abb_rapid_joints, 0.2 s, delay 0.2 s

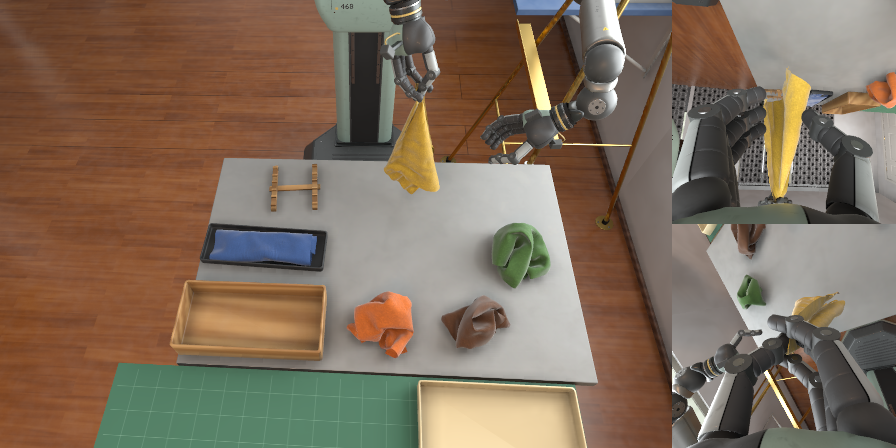R joints 142 0 -112 76 -58 37 -64, 587 114 1150, 36 26 -90, -39 -83 -39, 0, tips 0 2 143, 23 -7 143, 0 14 150, -23 -8 143. L joints 112 59 -113 77 -66 58 -61, 578 307 961, 0 -76 -65, 100 0 1, 39, tips 0 29 145, 23 -28 146, 0 -27 147, -23 -28 147. Torso joints 606. Base. Camera 1381 -3 1870, -54 -5 -84, -4 100 -4
T_ROB_R: MoveAbsJ [141.7,-0.1,-112.1,76.2,-57.9,36.8,-64.1], vmax, fine, tool0;
T_ROB_R: g_MoveTo 0.0;
T_ROB_R: Set_thumb [0.0,1.7,142.5];
T_ROB_R: Set_index [23.0,-6.8,142.6];
T_ROB_R: Set_middle [0.0,14.2,150.4];
T_ROB_R: Set_ring [-23.0,-7.8,143.0];
T_ROB_L: MoveAbsJ [112.2,59.4,-113.5,76.8,-65.5,58.3,-60.6], vmax, fine, tool0;
T_ROB_L: g_MoveTo 38.9;
T_ROB_L: Set_thumb [0.0,29.1,145.3];
T_ROB_L: Set_index [23.0,-27.6,146.5];
T_ROB_L: Set_middle [0.0,-27.5,146.7];
T_ROB_L: Set_ring [-23.0,-27.6,146.8];
Set_torso [606.2];
Set_base [0.0,0.0,0.0];

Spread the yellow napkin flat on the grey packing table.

T_ROB_R: MoveAbsJ [143.6,-0.7,-114.4,77.9,-55.0,37.1,-74.5], vmax, fine, tool0;
T_ROB_R: Set_thumb [0.0,12.0,136.1];
T_ROB_R: Set_index [23.0,-7.2,142.4];
T_ROB_R: Set_middle [0.0,-4.8,142.9];
T_ROB_R: Set_ring [-23.0,-8.5,142.2];
T_ROB_L: Set_thumb [0.0,28.9,145.3];
T_ROB_L: Set_index [23.0,-27.4,146.4];
T_ROB_L: Set_middle [0.0,-27.3,146.6];
T_ROB_L: Set_ring [-23.0,-27.4,146.7];
